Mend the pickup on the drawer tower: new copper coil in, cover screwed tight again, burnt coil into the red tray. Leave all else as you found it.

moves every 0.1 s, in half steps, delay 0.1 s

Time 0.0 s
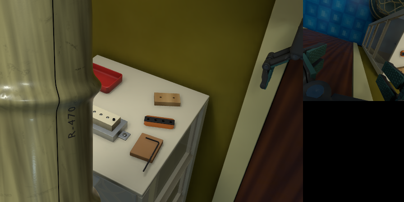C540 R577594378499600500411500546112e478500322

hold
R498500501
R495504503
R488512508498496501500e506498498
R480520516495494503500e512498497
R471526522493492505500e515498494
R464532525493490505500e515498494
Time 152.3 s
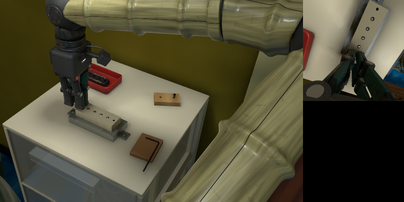C540 R463627404500600499445499416005e562543342

R512504507501620497500e463438467
R515504504501620497500e459436465
R516504501499622498500e454434461
R515504497499622498500e447432458
R515504494499620498500e442432457
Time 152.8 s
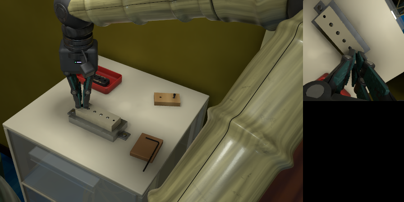C540 R466627406500600499401500511005e551526332

R513504491501618497500e436432456
R511504488501620497500e426432456
R508504487499622498500e416432456
R504502485499620498500e407436457
R502502489499586498500e428456469
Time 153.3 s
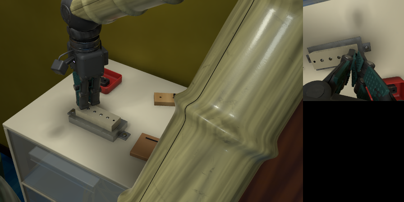C540 R469628403500600500463500593005e532509321

R499502496499538498500e465480488
hold
R498502501500504500500
hold
R498502501500502500510
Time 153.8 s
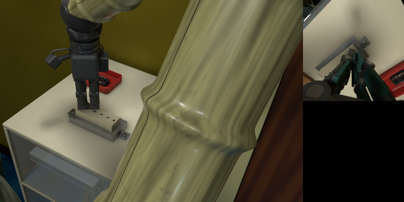C540 R470628402500600499490501599005e528507319

R498502501500500500507
hold
R499502506500468500500
R497502509500420500500e565542531
R495502513500392500500e585562543
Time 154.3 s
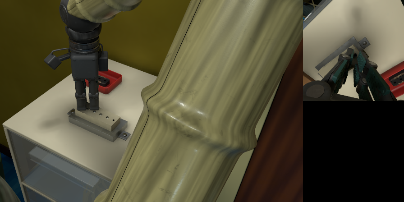C540 R469627403501600499472501596013e535511322

R492502513498384501500e580566547
R487502509498382501500e569566547
R486502507500382500500e562566548
R486504505501384502500e555566545
R485504503499382503500e548566542
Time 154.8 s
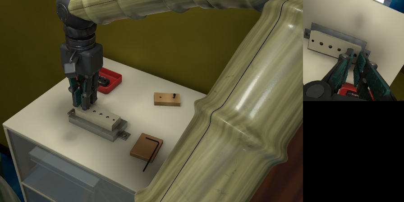C540 R466627405501600500402501521013e553528334

R483504500498382501500e542566539
R483504497498382501500e539566539
R485504493499382503500e538564534
R488504489499384503500e536562531
R491504487499384503500e532562529
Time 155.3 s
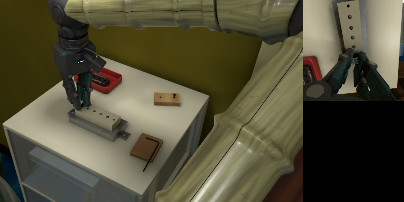C540 R463627404500600499436500423013e563545343

R493504486499386503500e530560526
R497504485498388501500e527558522
R500504486498390501500e526558521
R503504486498390501500e527558518
R505504487498388501500e526556516
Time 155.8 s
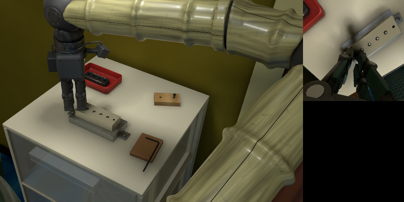C540 R462627401501600500536499407013e570560349

R509504489498390501500e525558515
R510504490498390501500e523558513
R512504492497392502500e522556511
R512504497497394502500e519558514
R513506501498396501500e516554513
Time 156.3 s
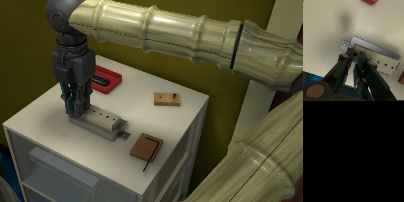C540 R465627398501600500598499481013e576575352

R512506504498394501500e513552513
R509508506498398501493e511550512
R506508505498428501487e507540510
R501508504498468501500e502520506
hold
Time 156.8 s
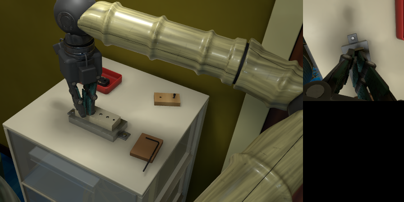C540 R468627399501600500583499556005e579584354

hold
R493506497498530501500
R488506496500574500500e491468494
R485506496499600498500e488458493
R482506498499608498500e485452493
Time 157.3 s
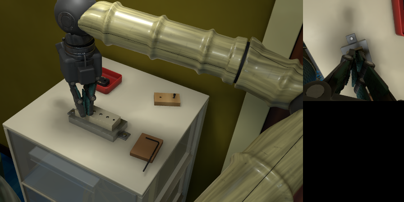C540 R467627398501600500596499528005e577579353

R484506501497610499500e483450492
R483506504500608500500e482450491
R486506507500610500500e479448490
R487506509500612500500e478446489
R489506512500614500500e477446487
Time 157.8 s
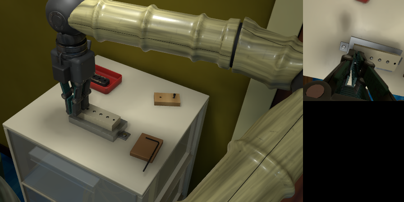C540 R463627399500600500575499434005e572564350

R492506513499614498500e475446488
R496506515499614498500e475446485
R499506516500614500500e475444481
R502506513500614500500e474446479
R505506514499614498500e473444478
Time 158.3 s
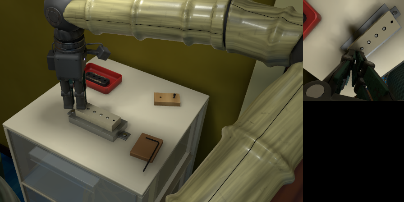C540 R462627403500600499482499402005e566550345

R508506512499614498500e470442474
R511506509501614497500e468442471
R509506506501594497500e473452475
R506506501499550498500e484472487
hold
